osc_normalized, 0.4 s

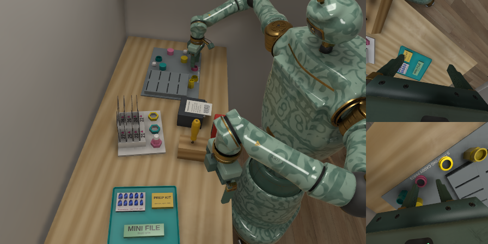R 284 -557 67, -2 2 -100, 69 73 0, 45. L 521 245 277, 0 0 -100, 0 100 0, 110. Base. Camera 788 604 955, -26 -63 -73, -95 30 8

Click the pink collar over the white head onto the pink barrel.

[-0.062, -0.083, -0.023, 0.006, -0.006, -0.009, 0.18, 0.000, 0.000, 0.000, 0.000, 0.000, 0.000, -1.00, 0.000, 0.000, 0.000]
